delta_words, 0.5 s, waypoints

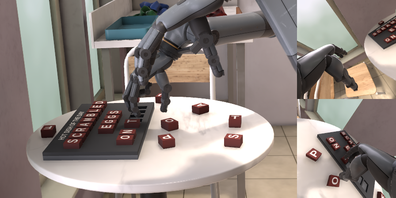R -18 360 1151, 0 100 0, -97 0 -24, 51, tips 17 13 124, 27 80 125, 6 81 125, -13 40 66. L 41 183 773, 0 100 0, 100 0 0, 96, tips 17 13 122, 29 -106 123, 6 -107 125, -18 -107 121. Base. Camera 419, -2 28 96, 100 6 0

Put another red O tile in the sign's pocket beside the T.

R right 35 down 1 away 9 cw 55 open 1t500499500i500500500m500500500r500500500 L right 0 B500500500
